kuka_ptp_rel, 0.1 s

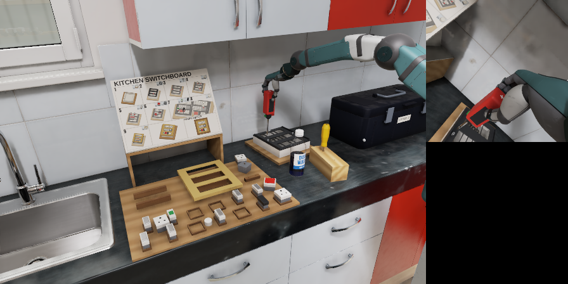R joints 84 52 54 24 2, 154 -795 290, 5 -23 -97, 6 -97 24, 37, tips 15 20 124, 21 73 125, 4 72 125. Torso joints 698. Base. Camera 871 258 652, -34 -84 -42, -92 40 -6

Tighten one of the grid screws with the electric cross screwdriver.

PTP_REL {A1 -0.02, A2 0.79, A3 -0.89, A4 0.63, A5 -0.37}
GRIP(22.2)
